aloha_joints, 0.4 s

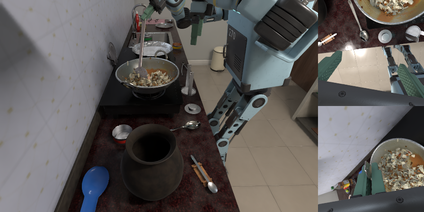R joints 87 4 -44 89 -137 92 -90, 571 39 1265, 63 40 -66, -25 -71 -66, 5. L joints 123 54 -82 113 -66 109 -136, 361 257 1242, 0 1 -100, -35 -93 -1, 108. Torso joints 510. Base. Camera 520 945 1453, -1 -78 -62, -100 2 -1
[2.141, 0.940, -1.436, 1.980, -1.151, 1.896, -2.380, 0.98, 1.512, 0.070, -0.772, 1.553, -2.399, 1.604, -1.566, 0.05, 0.510, 0.000, 0.000, 0.000]

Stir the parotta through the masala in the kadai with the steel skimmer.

[2.138, 0.938, -1.438, 1.979, -1.152, 1.894, -2.379, 0.98, 1.649, -0.086, -0.840, 1.235, -2.436, 1.636, -1.336, 0.00, 0.510, 0.000, 0.000, 0.000]
